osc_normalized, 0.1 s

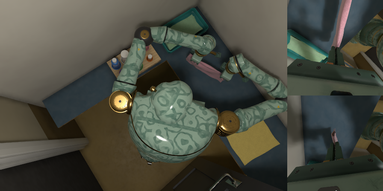R 364 -246 182, 0 0 -100, -95 31 0, 4. L 420 -82 182, 1 1 -100, -95 31 -1, 4. Base. Camera -46 118 1472, 15 3 -99, 21 -98 1

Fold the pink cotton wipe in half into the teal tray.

[0.005, 0.001, 0.002, 0.000, 0.000, 0.006, 0.89, 0.000, 0.000, 0.000, 0.000, 0.000, 0.000, 1.00, 0.000, 0.000, 0.000]
